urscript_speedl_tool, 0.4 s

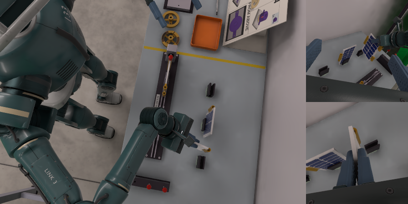R 136 849 52, 64 72 -27, -40 1 -91, 5. L 80 660 403, 49 29 -82, -83 -11 -54, 110. Base. Camera 1070, 0 98 22, 100 0 0

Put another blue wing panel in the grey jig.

speedl(in_tool([-0.051, -0.056, -0.050, 0.86, 0.00, -0.94]), a=5) # right
rq_move(254) # right
speedl(in_tool([0.000, 0.000, 0.000, 0.00, 0.00, 0.00]), a=5) # left
rq_move(0) # left
set_base([0.000, 0.000, 0.000])
